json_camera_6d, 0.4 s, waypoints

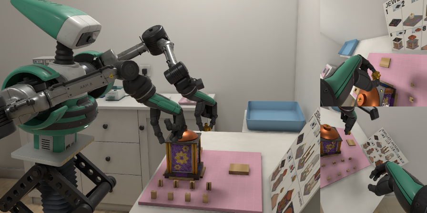R 20 84 1022, 5 97 24, 96 -12 27, 16, tips 15 31 125, 24 62 125, 6 63 126, -10 40 66, -22 39 60. L 159 67 1307, 5 97 23, -86 16 -48, 14, tips 15 -26 125, 15 -65 125, 6 -45 63, -10 -42 56, -22 -41 51. Base. Camera 585, -4 -97 -24
{"right": {"position": [0.020, 0.084, 1.022], "rotation": [-0.286, -0.219, 0.933, 0.957, -0.116, 0.266], "gripper": 0.016, "thumb": [0.015, 0.031, 0.125], "index": [0.024, 0.062, 0.125], "middle": [0.006, 0.063, 0.126], "ring": [-0.010, 0.040, 0.066], "little": [-0.022, 0.039, 0.060]}, "left": {"position": [0.159, 0.067, 1.307], "rotation": [0.500, 0.176, -0.848, -0.864, 0.156, -0.478], "gripper": 0.014, "thumb": [0.015, -0.026, 0.125], "index": [0.015, -0.065, 0.125], "middle": [0.006, -0.045, 0.063], "ring": [-0.010, -0.042, 0.056], "little": [-0.022, -0.041, 0.051]}, "base": [0.000, 0.000, 0.000]}

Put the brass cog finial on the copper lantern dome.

{"right": {"position": [0.020, 0.084, 1.022], "rotation": [-0.285, -0.219, 0.933, 0.957, -0.116, 0.266], "gripper": 0.017, "thumb": [0.015, 0.031, 0.125], "index": [0.024, 0.062, 0.125], "middle": [0.006, 0.063, 0.126], "ring": [-0.010, 0.040, 0.065], "little": [-0.021, 0.039, 0.060]}, "left": {"position": [0.104, 0.039, 1.340], "rotation": [0.807, 0.113, -0.580, -0.590, 0.211, -0.779], "gripper": 0.000, "thumb": [0.016, -0.040, 0.121], "index": [0.017, -0.052, 0.122], "middle": [0.006, -0.045, 0.063], "ring": [-0.010, -0.042, 0.056], "little": [-0.021, -0.040, 0.052]}, "base": [0.000, 0.000, 0.000]}
